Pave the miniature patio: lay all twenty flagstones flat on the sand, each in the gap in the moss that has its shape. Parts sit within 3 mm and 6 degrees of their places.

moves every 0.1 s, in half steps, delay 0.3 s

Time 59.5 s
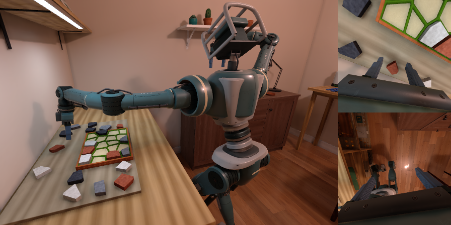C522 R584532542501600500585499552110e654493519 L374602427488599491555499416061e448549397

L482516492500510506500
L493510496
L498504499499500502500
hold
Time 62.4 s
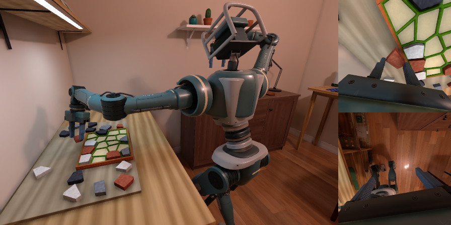C522 R584532542501600500585499552110e654493519 L391601420492596473596500473049e452550386

L588500513501416498500
L588500513499418497500
Re500500500 L584500514499422497500e519506470
L575502515501428498500
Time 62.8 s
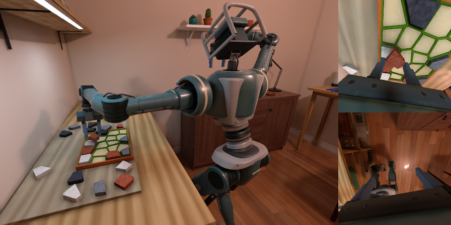C522 R584532542501600500585499552110e654493519 L410601423509596474594501535049e454550381

L555508512501446498500
L536514506501466498500
L516512503501484498500
L504508501
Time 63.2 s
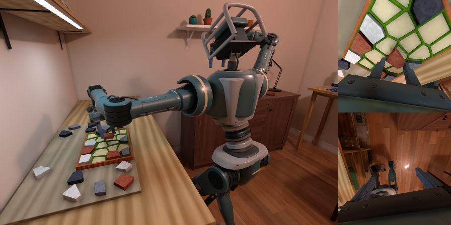C522 R584532542501600500585499552110e654493519 L426601426521596483562501579049e458550375

hold
hold
hold
hold
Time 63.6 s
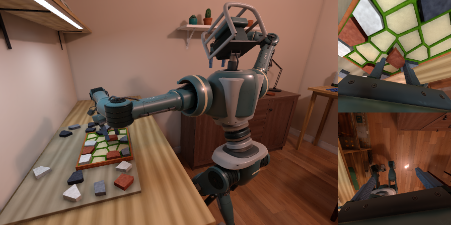C522 R584532542501600500585499552110e654493519 L430604426523596485553501585049e459550373

hold
L499506502
L499512502
L499514502
L500514500
L500512500
L500508500500500500510
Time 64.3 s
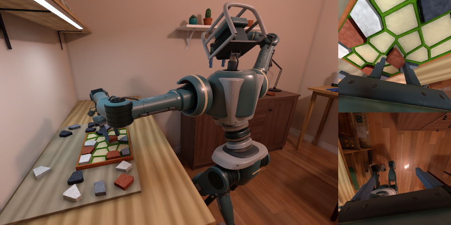C522 R584532542501600500585499552110e654493519 L429605427523596485553500585049e459550373

L500502500500500500507
L500500500
hold
hold
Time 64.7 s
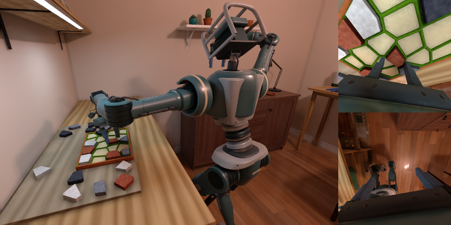C522 R584532542501600500585499552110e654493519 L429608427523596485553501585056e459550373

hold
L500488500
L499478497
L498476487501502503500
L496480469503504503497
L490490442504506506500
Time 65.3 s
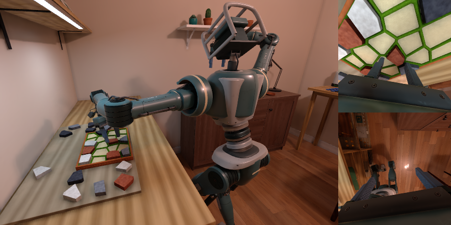C522 R584532542501600500585499552110e654493519 L429606427523596485553501585056e459550373

L485498414504508508500e549512449
L484502399506510508500e558510442
L483504395508510509500e561492445
L482502392506510508500e562486449
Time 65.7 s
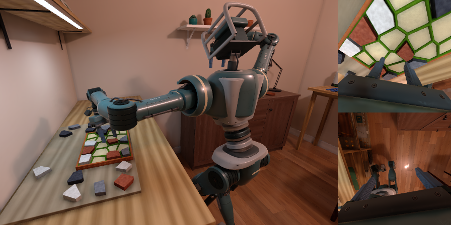C522 R584532542501600500585499552110e654493519 L428603417519597486556501583053e463550368

L483500390506510508500
L482500392508510509500
L481500394508512509500
L481502394508512509500e544506477
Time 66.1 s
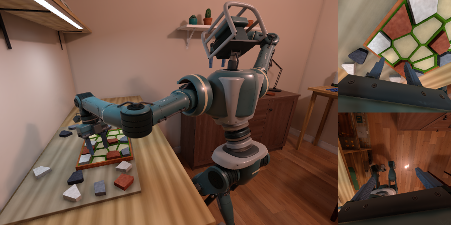C522 R584532542501600500585499552110e654492519 L424603393512599490562500578053e477550356

L480502392508510509500e540514482
L481510396508510509500
L485520408506510508500
L489524433504508506500
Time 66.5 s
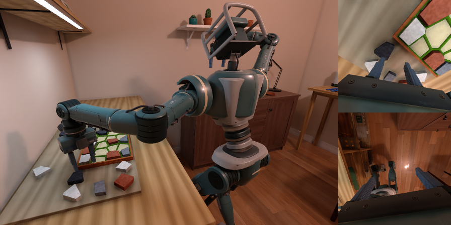C522 R584532542501600500585499552110e654493519 L420603369505600495568500573053e488550349

L493522459503504503500
L496516482
L498508495499500502500
hold
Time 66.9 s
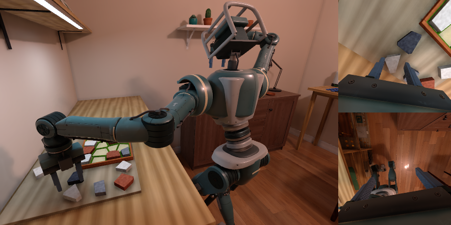C522 R584532542501600500585499552110e654492519 L418607352501600500573500569053e492552347

hold
hold
hold
hold
L503508499498500499500
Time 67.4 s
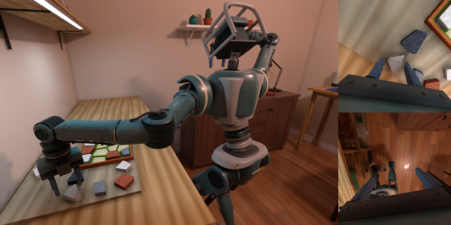C522 R584532542501600500585499552110e654492519 L417608350500600500573501568053e492553347

L504516499
L503518499
L501518498500500500492
hold
L500504500500502500492
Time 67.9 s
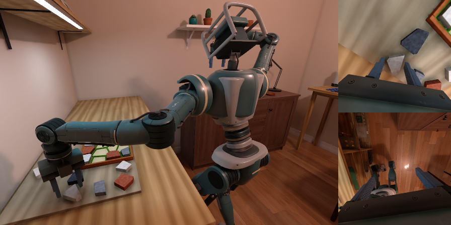C522 R584532542501600500585499552110e654492519 L418610350500600499573501568053e493553347

hold
L499500502500500500492
hold
L500498500500500500492
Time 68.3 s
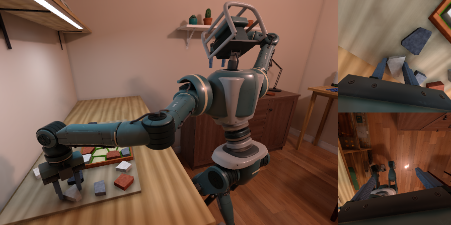C522 R584532542501600500585499552110e654492519 L418613350500600499573501568043e493554347

L500484500e500504500
L499468502
L504458514500504500500
L508456532500510500500
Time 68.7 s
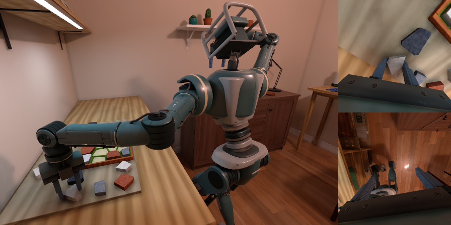C522 R584532542501600500585499552110e654492519 L418612350500600499573501568042e493554347

L513466561500518500500
L519480587500526500500
L522492603501530498500e495506502
L523498612501532498500
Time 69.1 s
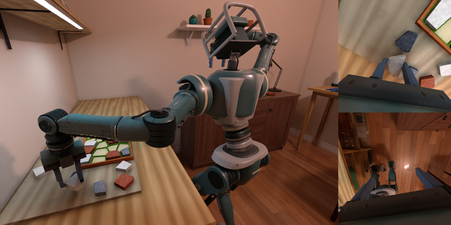C522 R584532542501600500585499552110e654492519 L418604354500600499576501565042e493552347

L522500613501532498500
L522498615503532499500
L522498613503532499500e459504520
L523500612500534500500e456506523
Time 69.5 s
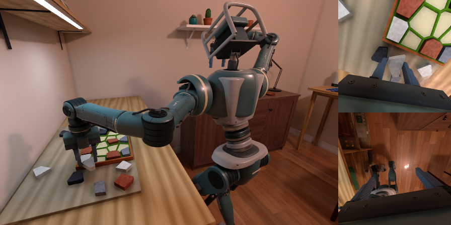C522 R584532542501600500585499552110e654492519 L422602375500600498588501547042e492552348

L521498606500532500500e450498527
L519500598500528500500e452494530
L514508570501520498500e461504527
L509512543503512499500e478502516
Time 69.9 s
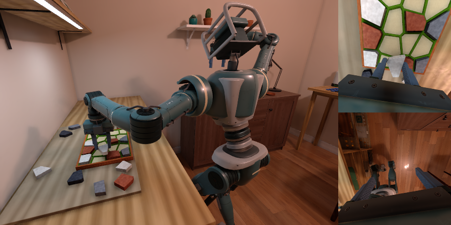C522 R584532542501600500585499553110e654493519 L428602403500600498598501521042e484552352

L504510518502506501500
L502506505
hold
L498502499
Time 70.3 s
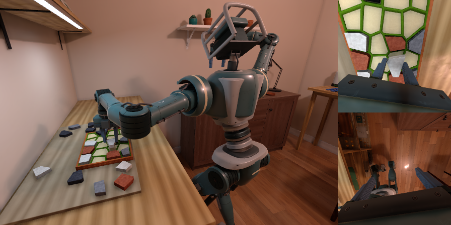C522 R584532542501600500585499552110e654493519 L430604417500600499600500508042e475551357

hold
hold
hold
L498508499
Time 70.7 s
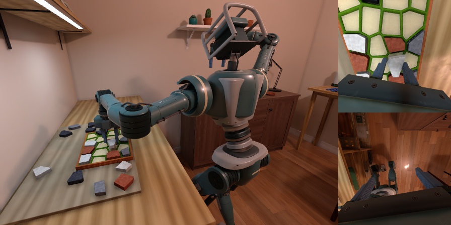C522 R584532542501600500585499552110e654493519 L430604417500600499600500507042e475551357

L498516499
L498520499
L500520500
L500516500
L500510500500500500510
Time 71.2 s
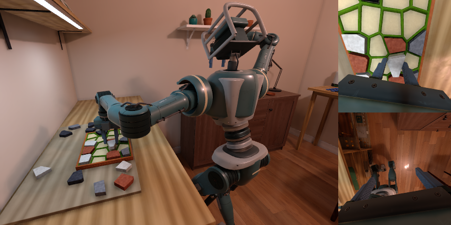C522 R584532542501600500585499552110e654493519 L430606417500600499600500507042e475551357

L500506500500500500507
hold
L500500500
hold
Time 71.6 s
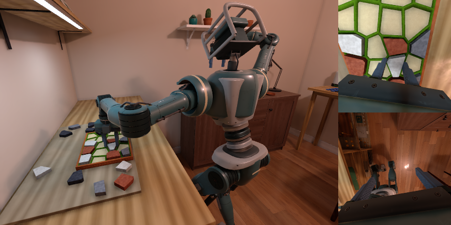C522 R584532542501600500585499552110e654493519 L430610417500600499600501507047e475551357

hold
L500486500
L498472499
L488466492498504499500
L473468480498510499512
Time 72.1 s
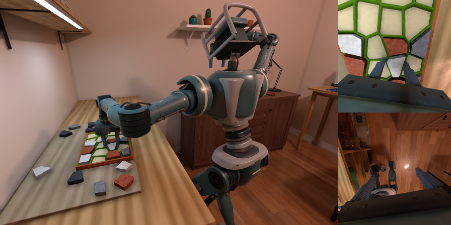C522 R584532542501600500585499552110e654493519 L430610417500600499600501507049e475551357

L448480465496518499500e490504509
L426494449496524501500e485504512
L411500440494528500500e480498516
L406502436493530502500e473496523
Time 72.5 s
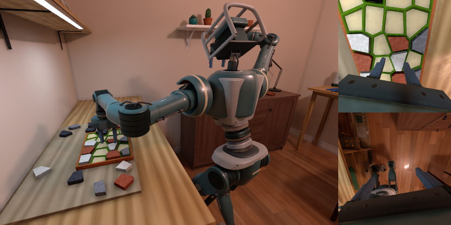C522 R584532542501600500585499552110e654493519 L428604416500600498600500505050e474550358

L404500435493530502500e469496528
L402500435492530504500e466496533
L400500434492530504500e463498540
L402502435492530506500
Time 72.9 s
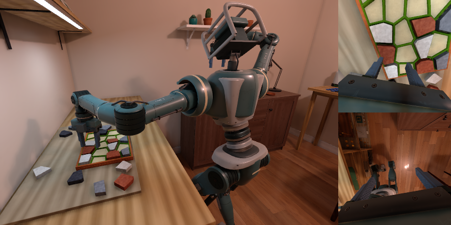C522 R584532542501600500585499552110e654493519 L409603403500600494599499484061e470550361

L407510439494530506500
L414518443494528504500
L436522457494520504500
L460522474494512504500
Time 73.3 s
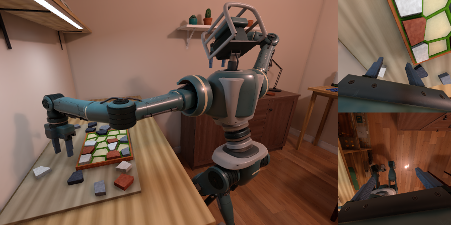C522 R584532542501600500585499552110e654493519 L391603390498599490594499465061e462550370

L479514487
L491508497499502502500
L498504499
L500502500
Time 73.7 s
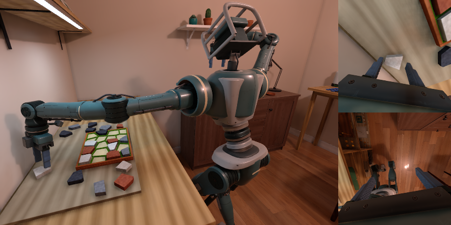C522 R584532542501600500585499552110e654493519 L376607379494599488586499449061e454550382

hold
hold
hold
L500508500
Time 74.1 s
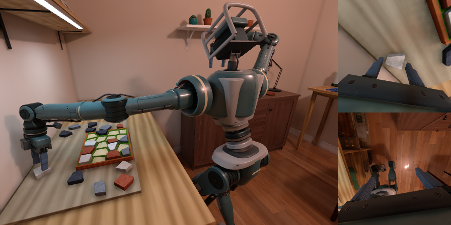C522 R584532542501600500585499552110e654493519 L374608378492599487585500448061e453550383

L502518501
L502520501500502500500
L501518498499502502492
L501510498
hold
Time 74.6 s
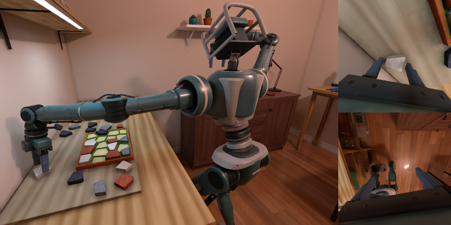C522 R584532542501600500585499552110e654493519 L374611378492599487585500447061e453551383

L500500500
hold
L500500500500500500492
hold
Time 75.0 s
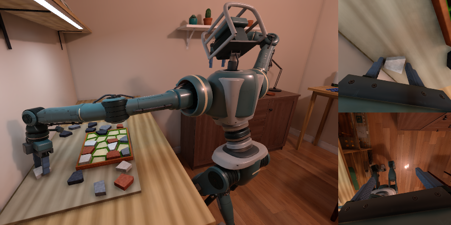C522 R584532542501600500585499552110e654493519 L374612378491599487585500447055e454551382

hold
L500498500
L500484500500500500492
L501466503
L506458515500502500500
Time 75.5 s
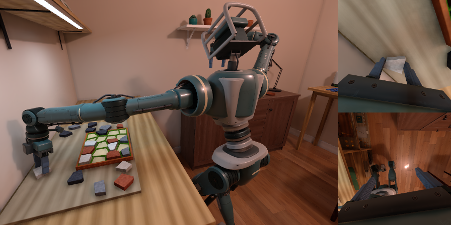C522 R584532542501600500585499552110e654493519 L374612378491599487585500447052e454551382

L510456533500508500500
L518466563499514497500
L528480590501520498500
L533492607500522500500
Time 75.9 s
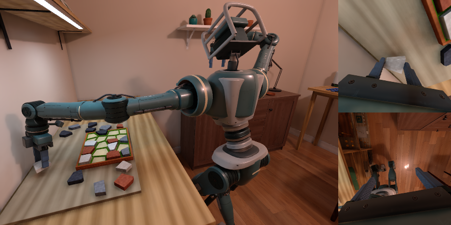C522 R584532542501600500585499552110e654493519 L375605380491599487584500446051e454550381

L537498614500524500500
L536500616501526498500
L536500618501526498500
L536500616501524498500
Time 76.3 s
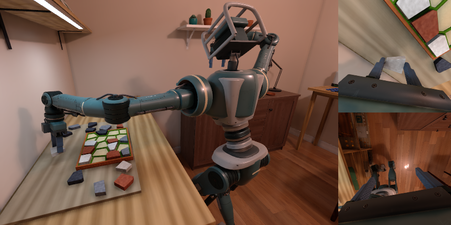C522 R584532542501600500585499552110e654493519 L381602400489599488575500434051e456549378

L535500614501524498500
L535498609501524498500
L530500599500522500500
L523506574500516500500e485498533
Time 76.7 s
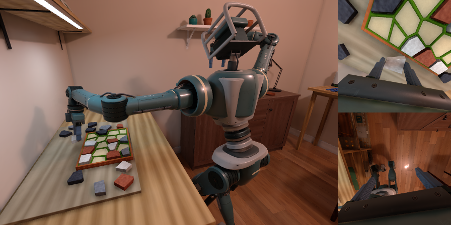C522 R584532542501600500585499552110e654493519 L389602426488599490561499421051e453550383

Re502498501 L515512543500510500500e492494523
L506512519
L500508506
hold
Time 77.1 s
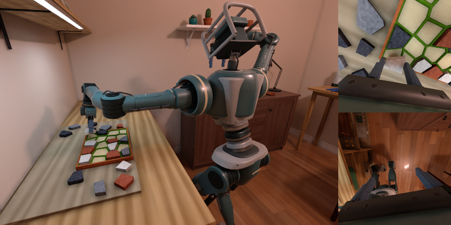C522 R584532542501600500585499553110e654492519 L394602444487599491549499413051e449550391

hold
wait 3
L500508500
L500516500
L500520500
